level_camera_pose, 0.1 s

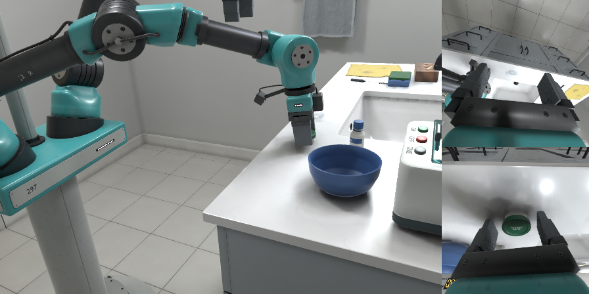R 175 349 820, 13 99 -4, 29 0 96, 74. L 43 90 1058, 0 100 0, 41 0 91, 94. Camera 372, -3 41 91, 100 8 0
R544587455513599496529500596074 L511523515500600500541500591094

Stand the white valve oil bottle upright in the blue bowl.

R544579454517598494531501595065 L511522515
